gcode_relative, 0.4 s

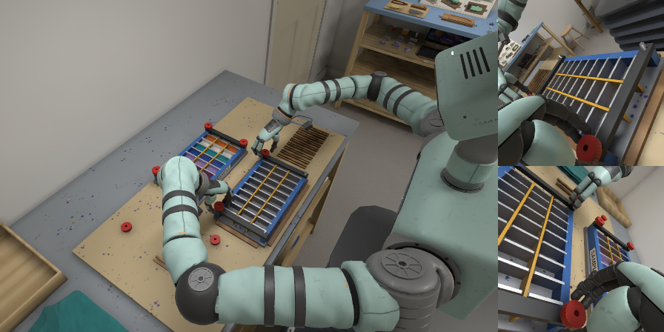R 509 -127 74, 0 -1 -100, 48 88 -1, 32, tips 13 16 104, 20 61 105, 5 61 105. L 508 132 73, 0 0 -100, 36 93 0, 32, tips 13 -17 105, 21 -62 105, 5 -62 105. Base. Camera 196 530 784, 34 -59 -73, -84 -54 5

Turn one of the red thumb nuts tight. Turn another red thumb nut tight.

T1 G91 G1 X0.8 Y0.1 Z-1.2 A-0.2 B0.2 C36.7 S32.8
